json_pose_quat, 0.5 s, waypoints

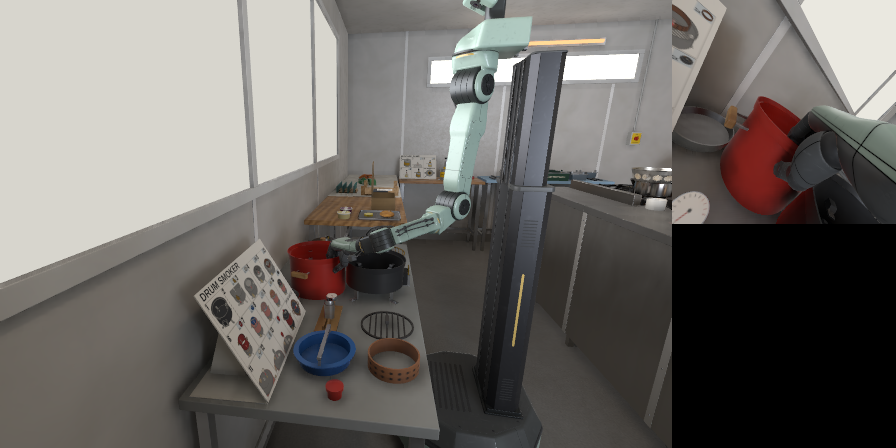R 534 155 122, 36 -27 -89, 71 -54 45, 0, tips 20 46 147, 27 66 149, 6 65 149, -17 71 145. Base. Camera 284 1312 597, 20 -95 -25, -98 -20 0
{"arm": {"position": [0.534, 0.155, 0.122], "rotation": [0.205, 0.871, 0.434, 0.103], "gripper": 0.000, "thumb": [0.020, 0.046, 0.147], "index": [0.027, 0.066, 0.149], "middle": [0.006, 0.065, 0.149], "ring": [-0.017, 0.071, 0.145]}, "base": [0.000, 0.000, 0.000]}

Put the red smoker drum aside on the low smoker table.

{"arm": {"position": [0.557, 0.123, 0.161], "rotation": [0.233, 0.864, 0.432, 0.116], "thumb": [0.024, 0.075, 0.134], "index": [0.026, 0.049, 0.142], "middle": [0.006, 0.057, 0.145], "ring": [-0.016, 0.067, 0.143]}}
